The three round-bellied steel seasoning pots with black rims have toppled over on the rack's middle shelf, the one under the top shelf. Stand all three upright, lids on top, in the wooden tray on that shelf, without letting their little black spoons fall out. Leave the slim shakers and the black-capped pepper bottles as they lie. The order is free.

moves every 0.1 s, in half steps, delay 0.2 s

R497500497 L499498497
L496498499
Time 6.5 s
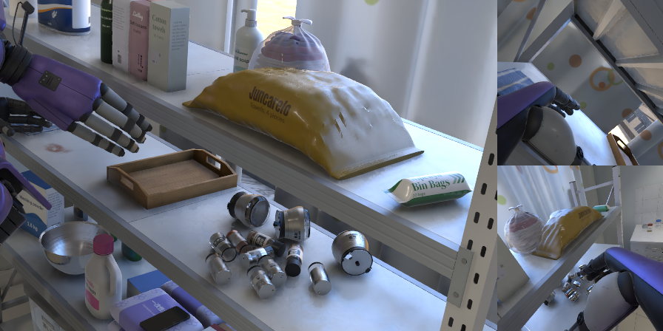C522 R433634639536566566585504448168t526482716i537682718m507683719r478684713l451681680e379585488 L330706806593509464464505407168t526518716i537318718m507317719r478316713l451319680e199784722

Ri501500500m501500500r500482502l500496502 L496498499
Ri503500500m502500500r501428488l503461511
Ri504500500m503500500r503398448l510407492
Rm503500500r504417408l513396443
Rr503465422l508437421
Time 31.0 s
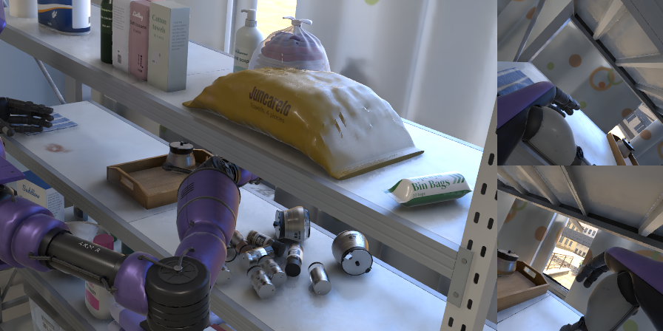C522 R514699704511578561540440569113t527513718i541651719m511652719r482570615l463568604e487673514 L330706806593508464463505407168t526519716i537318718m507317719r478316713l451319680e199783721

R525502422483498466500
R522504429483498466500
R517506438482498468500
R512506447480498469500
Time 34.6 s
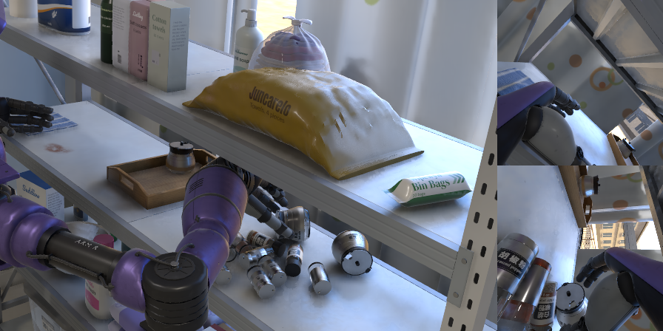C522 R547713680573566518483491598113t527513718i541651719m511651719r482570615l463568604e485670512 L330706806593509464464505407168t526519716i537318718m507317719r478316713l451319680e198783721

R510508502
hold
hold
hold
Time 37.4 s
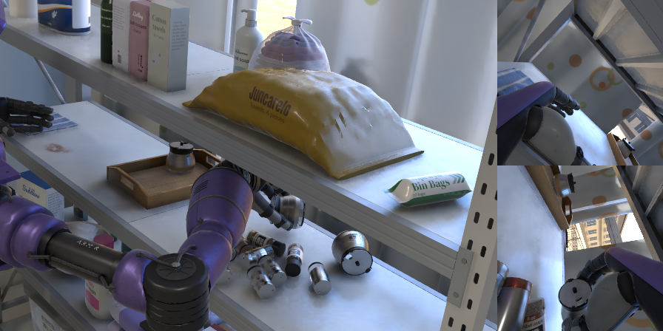C522 R546709688565571528490471595079t527527718i542628719m511635720r482574598l461573589e486670513 L330706806593509464463505407168t526519716i537318718m507317719r478316713l451319680e199784722

R474486522521504529500
R472486524521504529500
R469486527519504529500e517502528
R464484527519504529500e518500532
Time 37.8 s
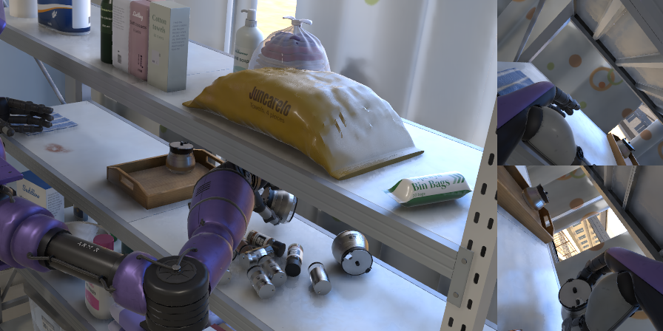C522 R540707694549578539502455589079t527527718i542628719m511635720r482575598l461573589e486672513 L330706806593509464464505407168t526519716i537318718m507317719r478316713l451319680e199784722

R463482531519502529500
R460484532517500530500
R457482535516500532500
R450478541518500532500
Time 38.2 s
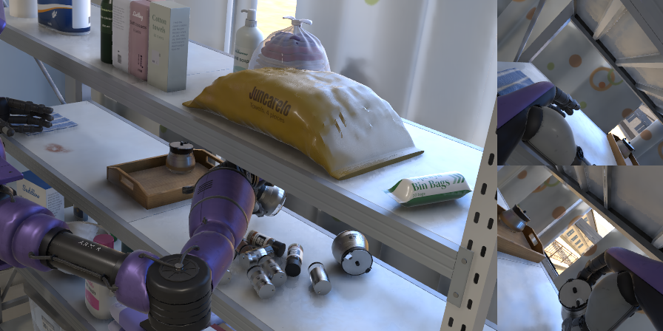C522 R531705701531582549516445582079t527527718i542628719m511635720r482575598l461573589e487672515 L330706806593509464464505407168t526519716i537318718m507317719r478316713l451319680e199784722

R444478545516500532500
R442478546516500532500
R438476551516498532500e527508559
R433478554514498531500e527508559
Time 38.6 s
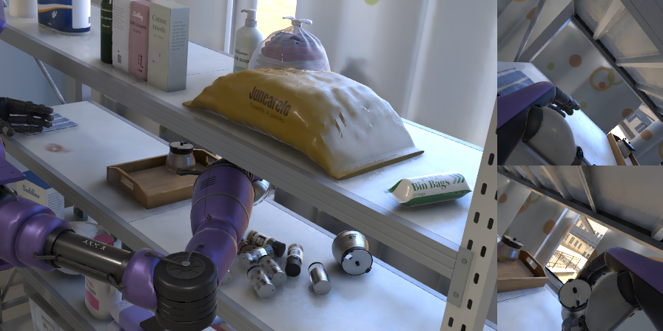C522 R519700711510581558531442575079t527527718i542628719m511635720r482575598l461573589e490673519 L330706806593509464464505407168t526519716i537318718m507317719r478316713l451319680e199784722

R431478559511498532500e530512569
R426482560509496533500e529514575
R425490562506496534500e529516582
R427488562506498534500e527516581
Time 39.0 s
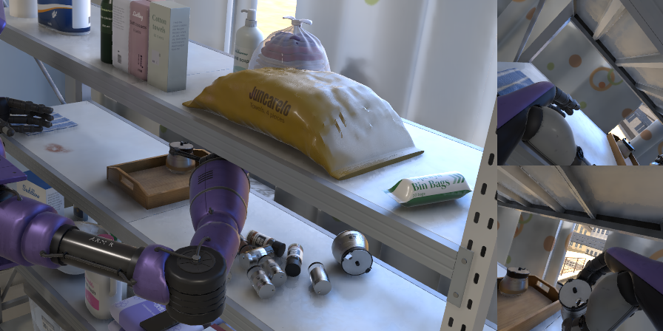C522 R504696724489576565545446571079t527527718i542628719m511635720r482575598l461573589e494674528 L330706806593509464464505407168t526519716i537318718m507317719r478316713l451319680e199783722

R426500560500498534500
R429506559496498533500
R435518553492500531500
R444526547489502530500
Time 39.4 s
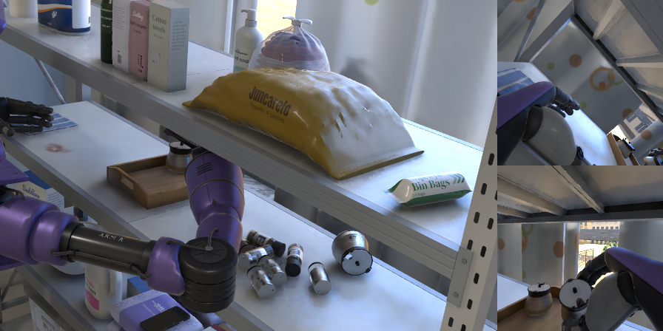C522 R486695738468569564556459572079t527527718i542628719m511635720r482575598l461573589e498677542 L330706806593509464464505407168t526519716i537318718m507317719r478316713l451319680e198784722

R457532535486504527500e513504573
R467532526484504520500
R477526515486504514500
R484522509490502509500
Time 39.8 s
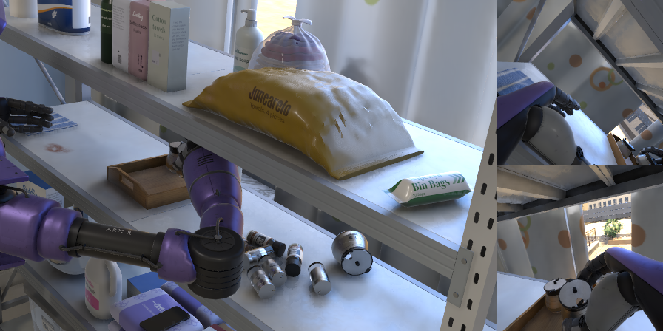C522 R475702748453567558564481574079t527527718i542628719m511635720r482575598l461573589e501678556 L330706806593509464464505407168t526519716i537318718m507317719r478316713l451319680e198783722

R490510503494502504500
R494502498
R497496497501500498500
hold
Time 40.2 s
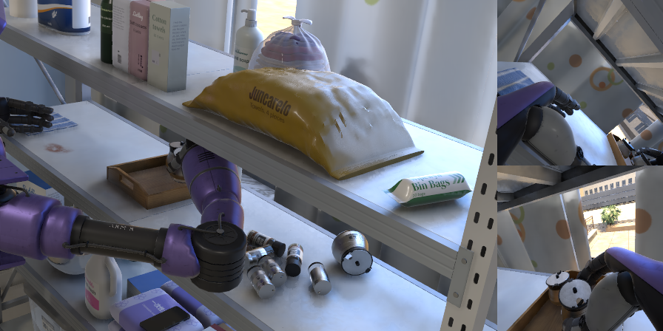C522 R472706750449567554566491574079t527527718i542628719m511635720r482575598l461573589e502678562 L330706806593509464464505407168t526519716i537318718m507317719r478316713l451319680e199783721

R499498497
hold
hold
R497498497
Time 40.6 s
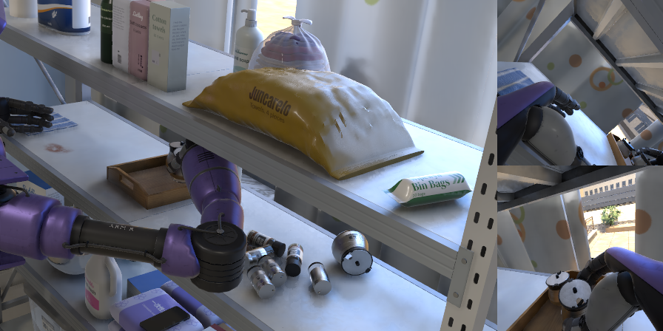C522 R472706750449567554566490574079t527527718i542628719m511635720r482575598l461573589e502677562 L330706806593509464464505407168t526519716i537318718m507317719r478316713l451319680e199783721

R499504497
R499508497
R498510499
R496510499
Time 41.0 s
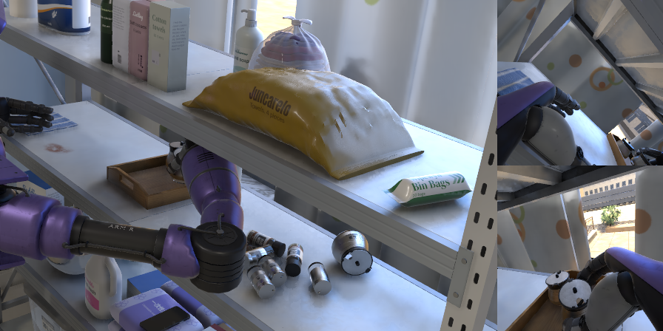C522 R472707749450567554566490574079t527527718i542628719m511635720r482575598l461573589e502678562 L330706806593509464464505407168t526519716i537318718m507317719r478316713l451319680e199783721

R496508499
R497508497
R497508497
R497508497
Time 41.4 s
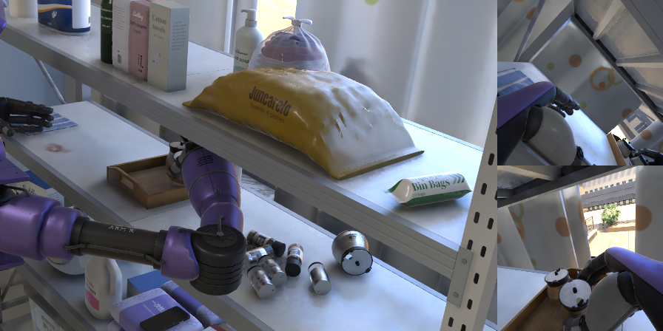C522 R472710750449567554566490574079t527527718i542628719m511635720r482575598l461573589e502679562 L330706806593509464464505407168t526519716i537318718m507317719r478316713l451319680e199783721

R496508499
R498508499
R498508499
R497512497
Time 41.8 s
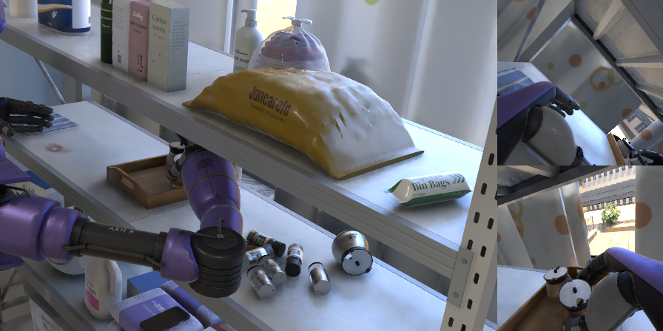C522 R472712749449567554566490574079t527527718i542628719m511635720r482575598l461573589e502680561 L330706806593509464463505407168t526519716i537318718m507317719r478316713l451319680e199783721

R497498497
hold
hold
R496498499
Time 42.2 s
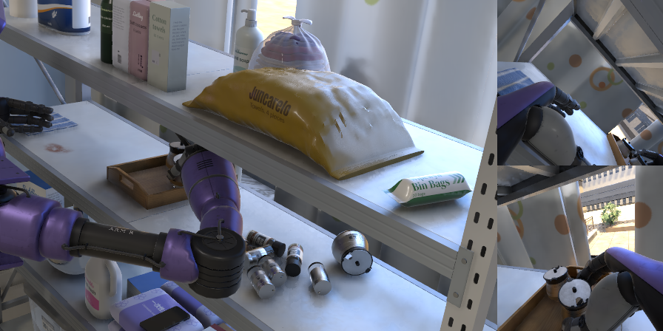C522 R472712749450567554566490574079t528527718i542629719m511635720r482575598l461573589e502681561 L330706806593509464464505407168t526519716i537318718m507317719r478316713l451319680e199783721

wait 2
Rt499518498i499492499m500490498
Rt500505500i500498500m500497500l501500500
Rt500499500i500501500m500501500l500500501
Rt500498500i500502500m500502500l500500501
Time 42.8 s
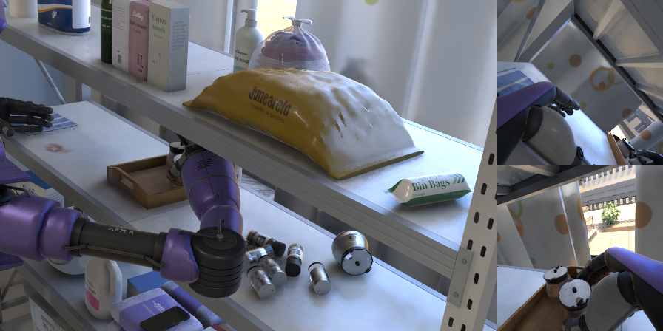C522 R472712749450567554566490574080t527526718i542629720m511635720r482575598l461573589e502681562 L330706806593509464464505407168t526519716i537318718m507317719r478316713l451319680e199783721

Rt500497500i500503500m500503500l501500500
Rt500496500i500505500m500504500r500499501l501500500
Rt499489500i500516500m500512500r500500506l500499503
Rt499489500i500518500m500513500r500498507l502495506
Rt499493500r501495508l502496510
Rr501497509l501499505
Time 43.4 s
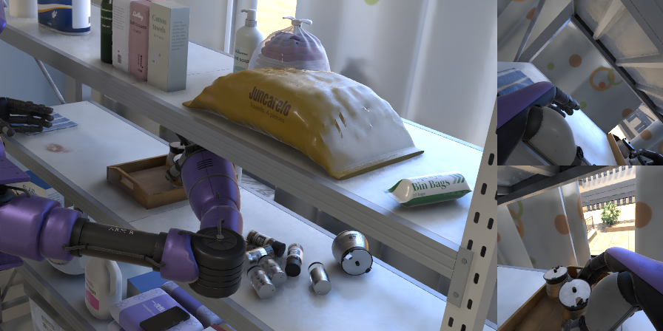C522 R472712749450567554566490574095t527519718i542638720m511642720r482574600l461573590e502681562 L330706806593509464464505407168t526519716i537318718m507317719r478316713l451319680e199783721

Ri499501500r500501506l500500503
Rr499501506l501500503
Rl501500503
Rl501500503
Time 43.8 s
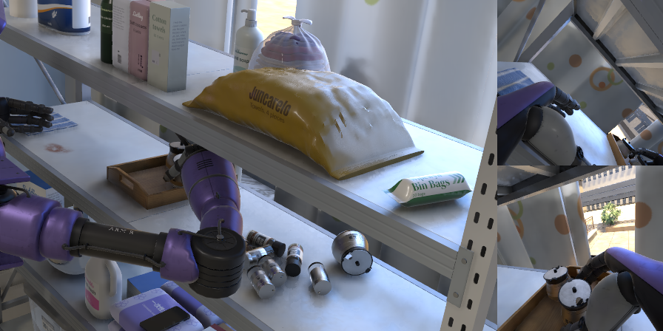C522 R472712749449567554566490574113t526512718i542651720m511651720r483571611l462570598e502681562 L330706806593509464464505407168t526519716i537318718m507317719r478316713l451319680e199783721

Rr500499502l500500503
hold
Rl501499502
R502496494l501499501
R519488479
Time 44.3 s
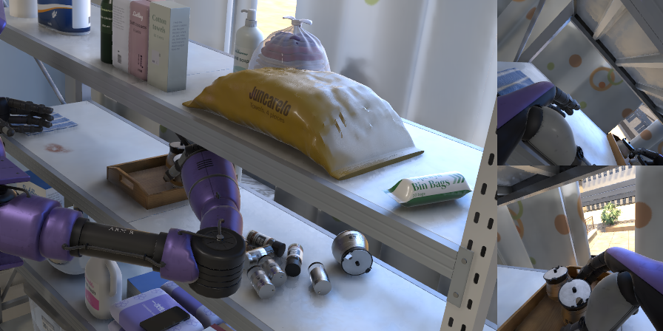C522 R472712749449567554566490574113t526512718i541651720m511651720r483570616l462569604e502681562 L330706806593509464464505407168t526519716i537318718m507317719r478316713l451319680e199783721

R538480463
R557472445502502501500
R570474434503504499500e491496450
R577486431508510497500e487500437
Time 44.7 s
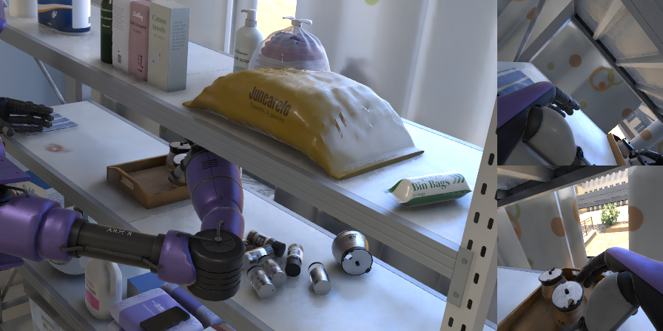C522 R478709744450567555566489574113t526512718i541651720m511651720r483570616l463568604e501680557 L330706806593509464463505407168t526519716i537318718m507317719r478316713l451319680e199783721

R577502431513514494500
R576518428513518494500
R575520426511522493500
R569520424508522495500
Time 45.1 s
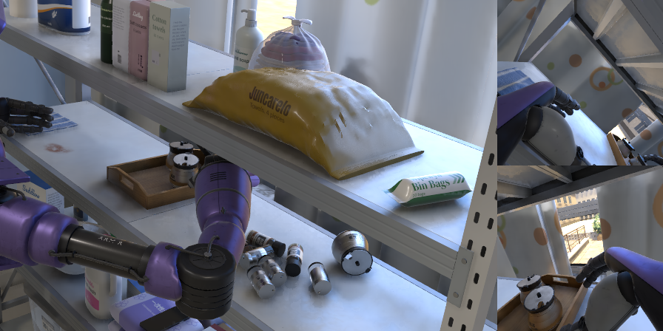C522 R495707731457565563572482567113t526512718i541651720m511651720r483570616l463568604e498679540 L330706806593509464463505407168t526519716i537318718m507317719r478316713l451319680e199784722

R562516421506522496500
R561508418503522497500e476504450
R560502416501522496500e475498452
R558492415501520496500e476494457
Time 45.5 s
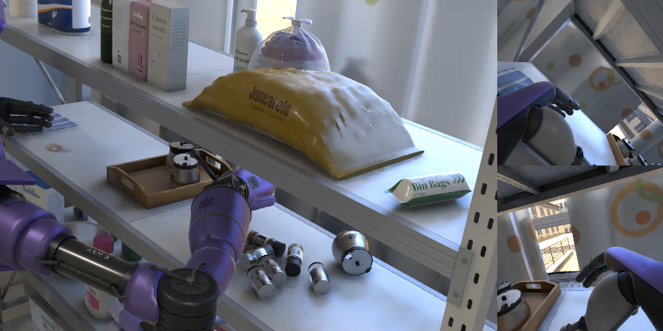C522 R512711715472562574581474552113t526512718i541651720m511651720r483570616l463568604e490683522 L330706806593509464463505407168t526519716i537318718m507317719r478316713l451319680e199784722

R556486414500518496500e477488464
R555482416498518495500
R555478416498516495500
R556478414497516497500
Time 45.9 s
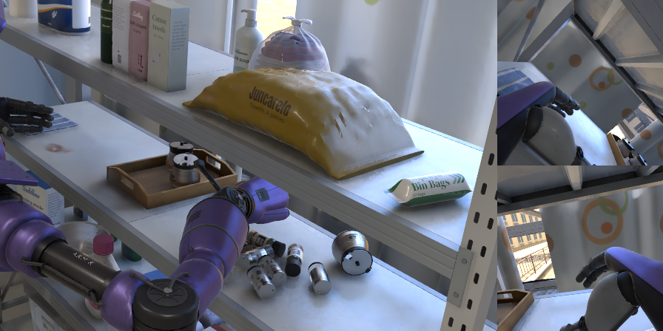C522 R526708697487561578587470538113t526512718i541651720m511651720r483570616l463568604e482680506 L330706806593509464463505407168t526519716i537318718m507317719r478316713l451319680e199783721

R558476415497516497500
R558478415495514496500
R559478418495514496500
R560478416497514497500
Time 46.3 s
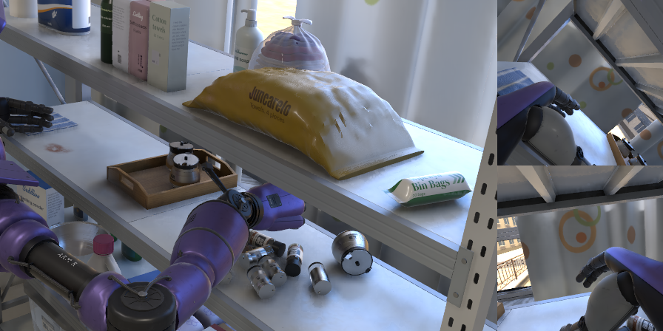C522 R539704679498562578590467528113t526512718i541651720m511651720r483570616l463568604e473676494 L330706806593509464463505407168t526519716i537318718m507317719r478316713l451319680e199783721

R562482416497514497500
R564484415495514496500
R563486417494514498500
R565490420494516500500
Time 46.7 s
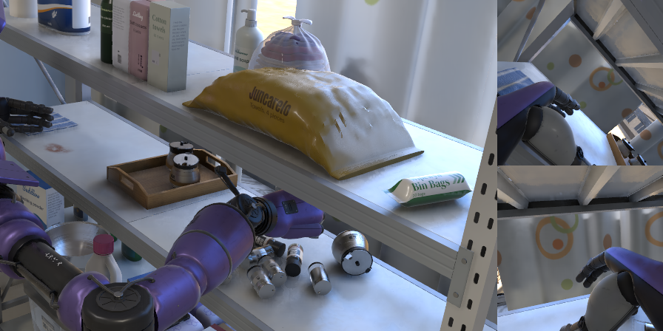C522 R553700661508564576592466519113t526512718i541651720m511651720r483570616l463568604e465671486 L330706806593509464463505407168t526519716i537318718m507317719r478316713l451319680e199783721

R566492422494516500500
R569494424494514500500e517512513
R572496429494514500500e521518517
R569496441493514502500 L499498497
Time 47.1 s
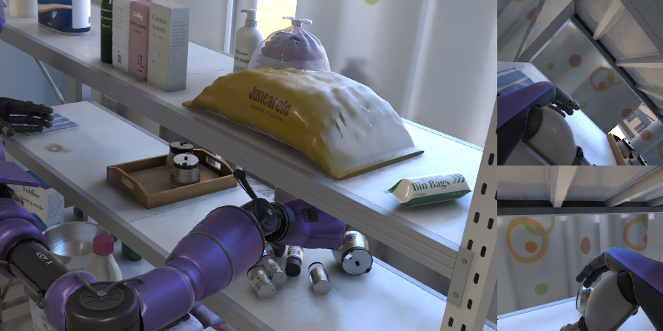C522 R568698644515567572593466512113t526512718i541651720m511651720r483570616l463568604e459668481 L330706806593509464464505407168t526519716i537318718m507317719r478316713l451319680e199783721

R562500455492514503500
R549504472492512503500
R538502484493508502500
R520500493496506500500
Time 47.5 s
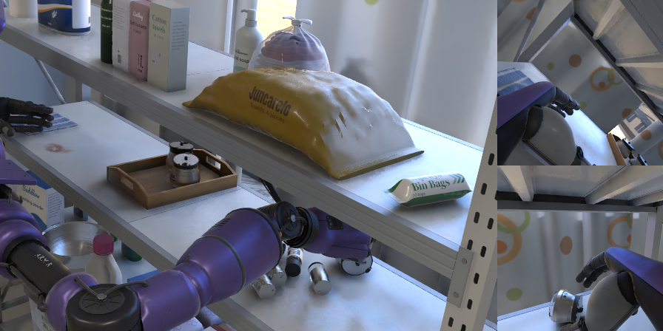C522 R583699633519571568595470505113t526512718i541651720m511651720r483570616l463568604e460669481 L330706806593509464464505407168t526519716i537318718m507317719r478316713l451319680e199783721

hold
hold
hold
R504512512500498500500
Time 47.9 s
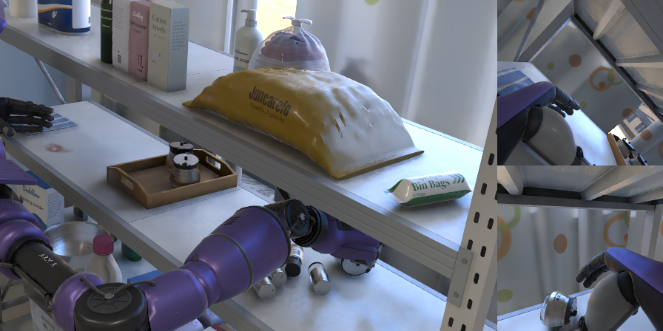C522 R587700631519573565596471504113t526512718i541651720m511651720r483570616l463568604e462670483 L330706806593509464464505407168t526519716i537318718m507317719r478316713l451319680e199783721

R510530525499496502500
R516546538499496504500
R517552545499498502500
R515550540
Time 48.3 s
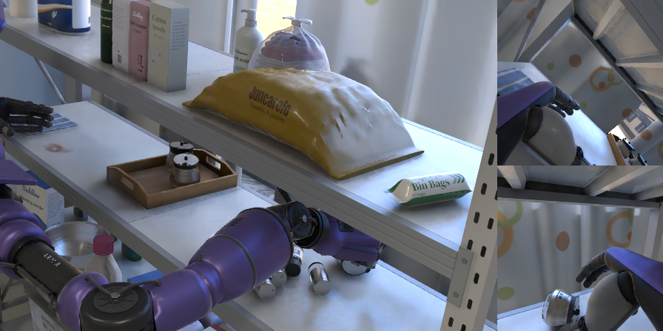C522 R589704635518574565596472506113t526512718i541651720m511651720r483570616l463568604e465671485 L330706806593509464464505407168t526519716i537318718m507317719r478316713l451319680e199783721

R509546533
R506534524
R502526518
R501512509
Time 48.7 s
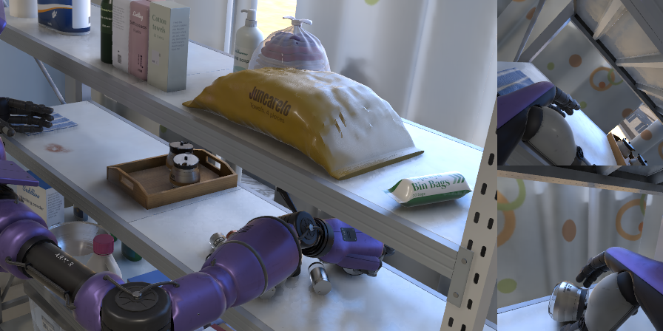C522 R592715643516574565596473507113t526512718i541651720m511651720r483570616l463568604e471674492 L330706806593509464464505407168t526519716i537318718m507317719r478316713l451319680e199783721

hold
R497496497500500500500
hold
hold
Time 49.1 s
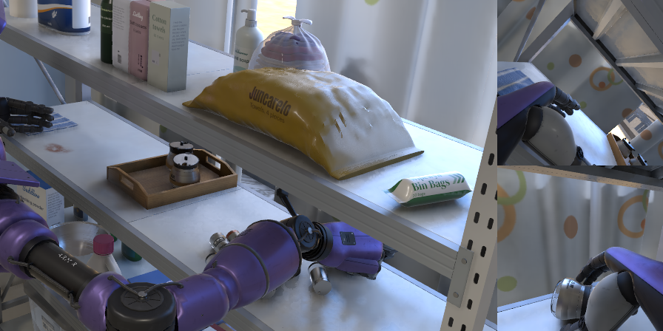C522 R593717645517574565596473506113t526512718i541651720m511651720r483570616l463568604e473676494 L330706806593509464463505407168t526519716i537318718m507317719r478316713l451319680e199783721

Rt500503500i500497500m500496500
Rt500511500i500489500m500488500
R499498497t500511500i500489500m500488500
Rt500510500i500489500m500487500
Rt500509500i500488500m500487500
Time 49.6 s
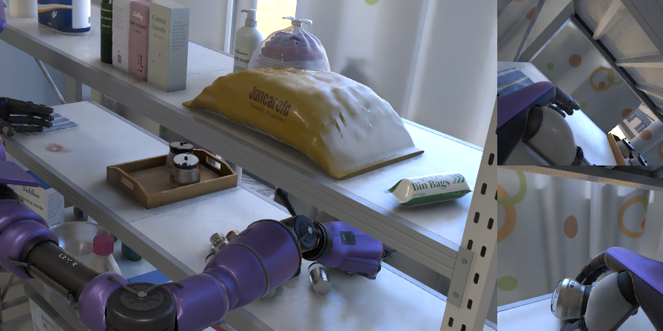C522 R592717645517574565596473507104t527516718i541646720m511646720r483570616l463568604e473676494 L330706806593509464464505407168t526519716i537318718m507317719r478316713l451319680e199783721

Rt500509500i501500500m500487500
Rt500498500i500499500m500494500
Rt500506499i500495499m500499498r500500497l500500498
Rt501517498i499489499m500495497r500500495l501500495
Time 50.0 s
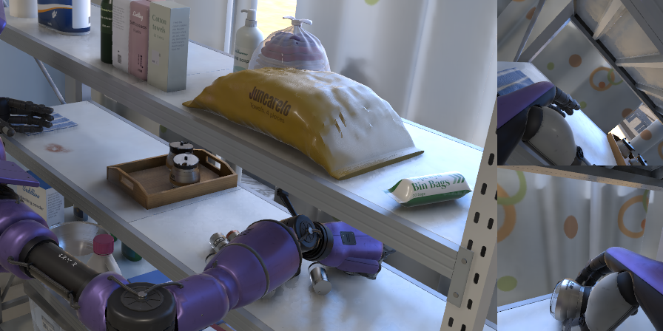C522 R593717645516574565596473507080t526527718i542635720m511629720r483570616l463568604e473676494 L330706806593509464464505407168t526519716i537318718m507317719r478316713l451319680e199783721

Rt501525496i499488498m500492497r500500495l501501495
Rr500500495l502501496
Rt502525496i499484498m499488497r500501495l501501496
Rr500501495l501501496
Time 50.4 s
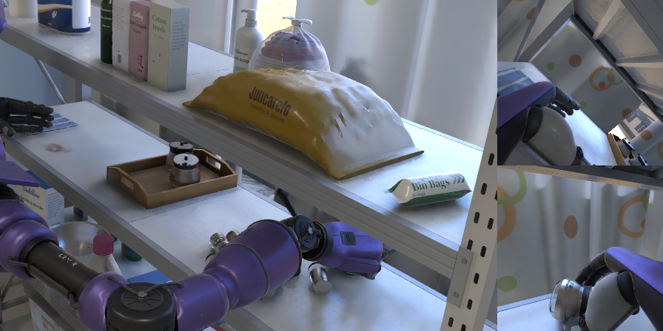C522 R593717645516574565596473507077t526529718i542634719m511628719r483570611l463569600e473676494 L330706806593509464464505407168t526519716i537318718m507317719r478316713l451319680e199783721

Rr500501495l500501496
Rr500501495l500501496
R496494499r499501495l500501496
R493472502
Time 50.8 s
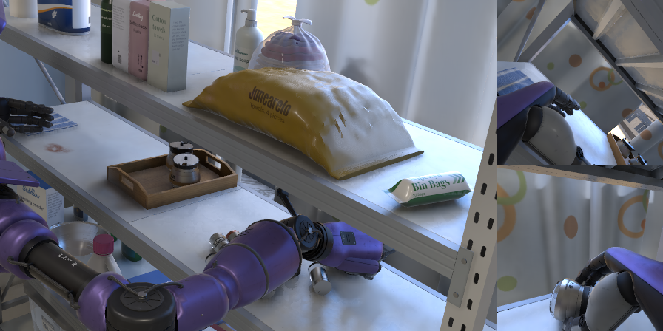C522 R593717645517574565596473507076t526529718i542634719m511628719r483571605l463570595e473676494 L330706806593509464464505407168t526519716i537318718m507317719r478316713l451319680e199783721

R483450506499496497500m500489498r499502497l500501497
R453438523493486489500
R422442537490476481500t502526496r500502498l500502498
R408456546490474477500r500503498
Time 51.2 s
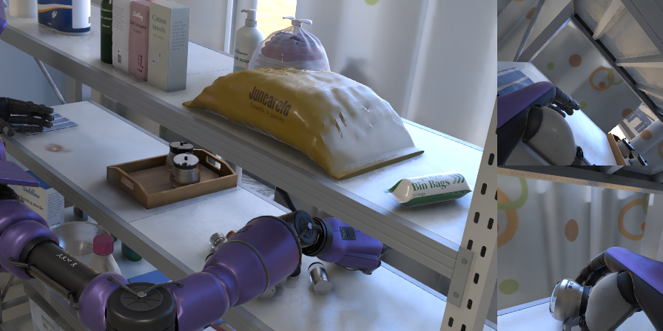C522 R591713646516574565596472507076t526529718i542633720m511627719r482572600l462572591e472675494 L330706806593509464463505407168t526519716i537318718m507317719r478316713l451319680e199783721

R403468547489472479500
R404480545487470478500
R406484544487468478500
R404488545488468481500
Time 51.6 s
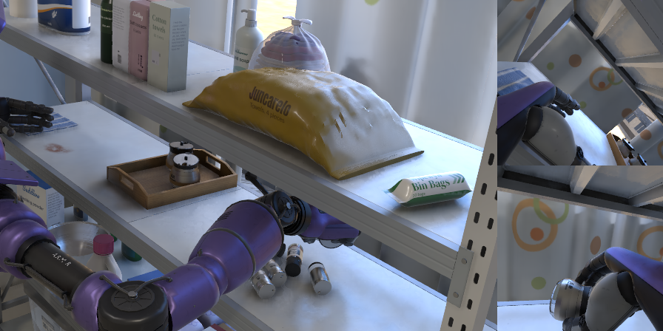C522 R573703655518577561587459526076t526529718i542633720m511627719r483575598l461574589e470673491 L330706806593509464463505407168t526519716i537318718m507317719r478316713l451319680e199783722

R404492545488470481500
R405494543489470479500
R405496543490470477500
R405494543491470478500
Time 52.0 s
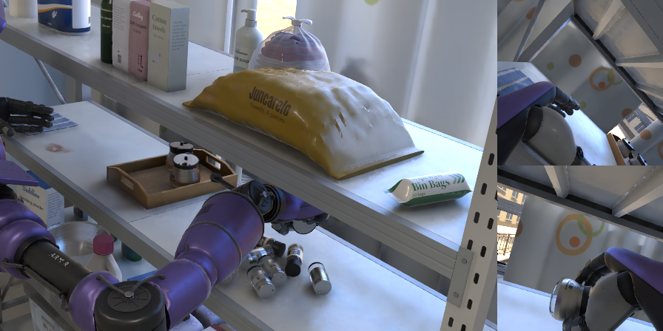C522 R554701664520580557571449548076t526529718i542633720m511627719r483575598l461574589e469673490 L330706806593509464463505407168t526519716i537318718m507317719r478316713l451319680e199783721

R406496544491470478500
R407496542491470478500
R406498544491470478500
R406496544493472478500
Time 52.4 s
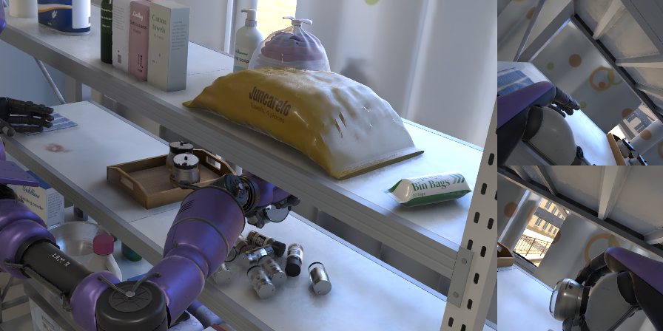C522 R534700674524581554549442565076t526528718i542633720m511627719r483575598l461574589e470673491 L330706806593509464463505407168t526519716i537318718m507317719r478316713l451319680e199783721

R408494544494472476500e538514542
R408492544495472474500e539514545
R410490545497472473500e539514549
R410492547497472473500t503526496i498485498
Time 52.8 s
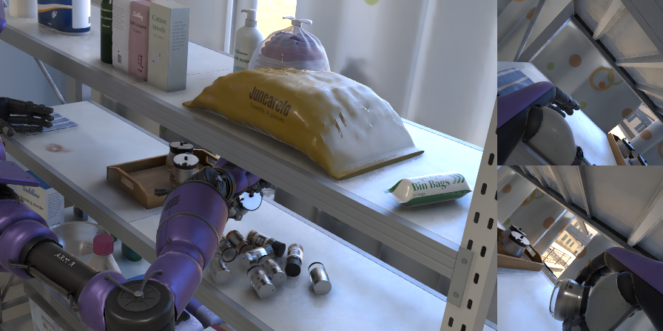C522 R515700683529579554523440576076t526528718i542633720m511627719r483575598l461574589e473674495 L330706806593509464463505407168t526519716i537318718m507317719r478316713l451319680e199783721

R411490548497474473500
R412490546497474473500
R412488546500474472500
R413488548500476472500
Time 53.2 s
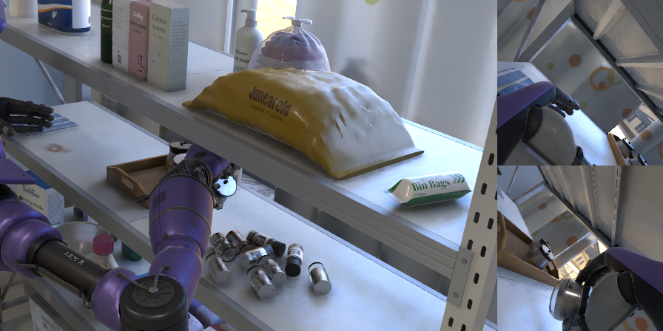C522 R497698693536574557495441580076t527528718i541633720m511627719r483575598l461574589e479676502 L330706806593509464464505407168t526519716i537318718m507317719r478316713l451319680e199783722

R414492551498476471500e548514582
R416492554499476470500e547512584
R417494554499478470500e546510594
R414496557498478471500
